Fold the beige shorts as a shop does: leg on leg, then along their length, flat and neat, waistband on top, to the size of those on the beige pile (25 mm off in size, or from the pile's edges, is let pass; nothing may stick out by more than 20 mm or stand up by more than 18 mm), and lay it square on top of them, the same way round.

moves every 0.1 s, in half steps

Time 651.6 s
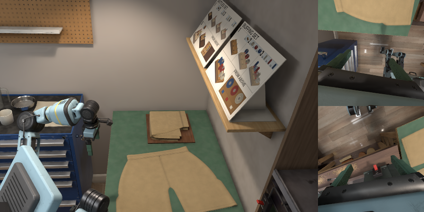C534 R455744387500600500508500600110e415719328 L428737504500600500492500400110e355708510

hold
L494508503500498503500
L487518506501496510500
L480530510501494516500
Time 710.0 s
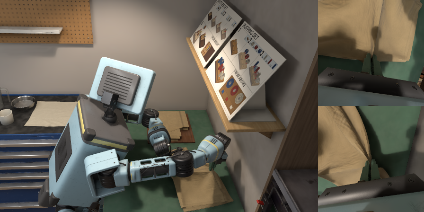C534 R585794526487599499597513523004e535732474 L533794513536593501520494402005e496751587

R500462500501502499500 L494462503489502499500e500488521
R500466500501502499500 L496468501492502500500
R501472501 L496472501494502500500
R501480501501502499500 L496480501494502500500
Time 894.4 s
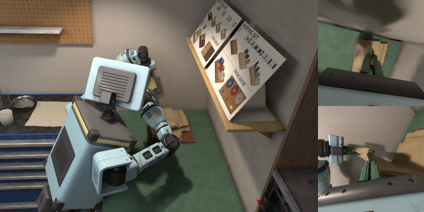C534 R496732635520527594560573467005e521748522 L494734674526596514596473508008e414719658

L494506500
R499502499500500503500
hold
hold
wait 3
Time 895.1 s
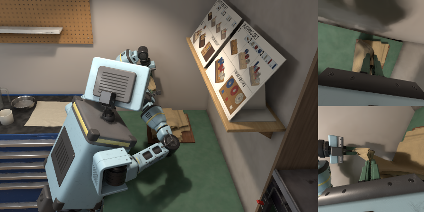C534 R495733635519528594559574466005e521749522 L493734674525596514596474508008e413719658

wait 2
R500498500 L500498500
R504494499500500497500 L506494500500500497500
R510488499502500493500 L511488498502500496500
R514484498503500492500 L514484498502500493500
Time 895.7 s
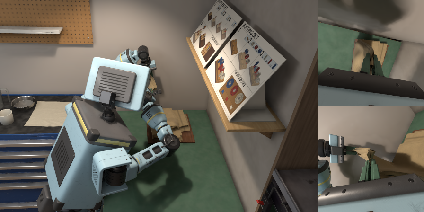C534 R497731635520526594561572467005e522748521 L495733674527595514596472508008e414719658

R516484497503500492500 L517482498502502493500
R516482497502500490500 L517482498502502493500
R517480498502502490500 L520482498502500493500
R520480498503502489500 L520480498500498492500
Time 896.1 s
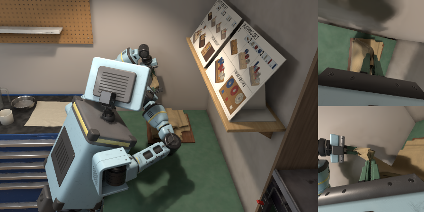C534 R500727634523523595566568468005e523745520 L499729674532593515594467507008e416718658

R521478497502500487500 L521478497500500492500
R521478497504500486500 L524476497500500492500
R521476497504500486500e511480488 L526474498501500489500
R524474497504500486500e511480488 L527472497501500489500
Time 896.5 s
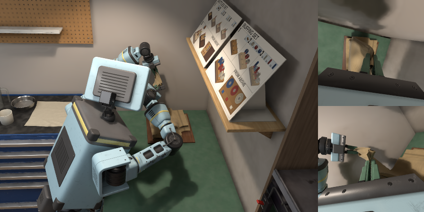C534 R505722633525519595573561469005e525742518 L504724673539591515591460507008e419716657

R524472497504500486500e511480488 L526472496502500490500
R527472497504500483500 L527472497502500490500
R527472497504500483500 L529470496501500489500
R526470496504500483500 L529470496502500487500e510486493
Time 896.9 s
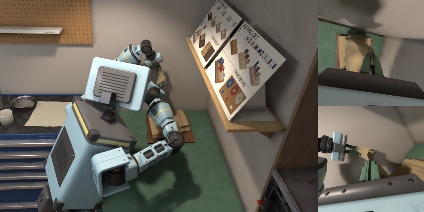C534 R511716633527513595580553470005e527738516 L510717673546587516588453507008e423714655

R526470496504500483500 L530470497502500487500e512484492
R529470496504500483500 L530468497502500487500
R530470497504500483500 L531468496501500489500
R530468497505500482500 L531466496501502486500
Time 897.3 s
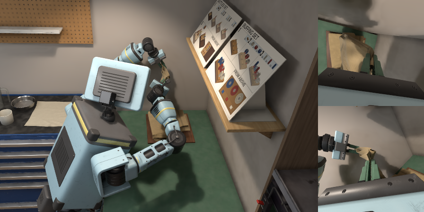C534 R517710632528507596586543472005e529734513 L517711672554583516583445506008e426711653

R529466496505500482500 L531468496501500486500
R529466496504502483500 L531468496501500486500
R530466497505504485500 L531466496501502486500
R530468497505504485500e503482492 L531466496501504486500
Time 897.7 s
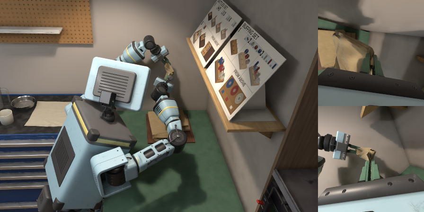C534 R524703631530500595590533471005e530731511 L524704671562577516577436505008e430709651

R531468496504504486500e503478492 L531468496501504486500
R529468496504504486500e503480492 L531468496501502486500e515490489
R529470496504504486500 L530468497502502487500e513484488
R526466496505504485500 L531464496501504486500e518484487
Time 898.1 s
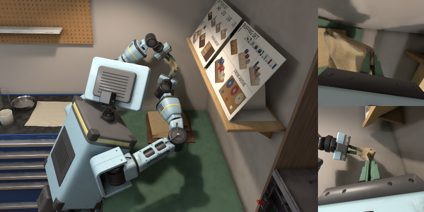C534 R530696631533495594592524469005e530726509 L531697671570570515570429503008e434706648

R529472496504506486500 L530470497501502486500
R527468497504504486500 L529468496501502486500
R526470498504504486500 L526470496502502487500
R524472497502504487500 L526472496501502489500
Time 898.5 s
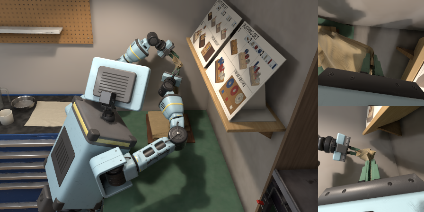C534 R536690630535489593593515466005e530724508 L537690670576563514563423502008e438704645

R524474497502504487500 L527472497501502489500
R523474495503504489500 L526472496501502489500
R523476495503504489500 L523474495501502489500
R520476498503502489500 L521476497502502490500
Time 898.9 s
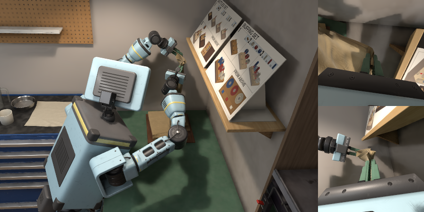C534 R541684629537485592593508464005e530722508 L542685669582556513557418501008e442703642

R520478498502502490500 L520478498502502490500
R517480498502502490500e499486493 L519480497500502492500
R516480497503502492500 L516480499500502492500
R514482498502502493500 L514482498500502492500
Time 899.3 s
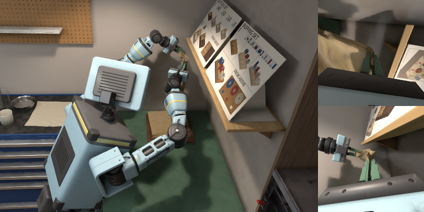C534 R544680629537481591593503463005e530719507 L546680669585551512551414500008e445701639

R513486499502502493500 L514486498
R507490499502502496500 L510490499500500497500
hold
L499500501
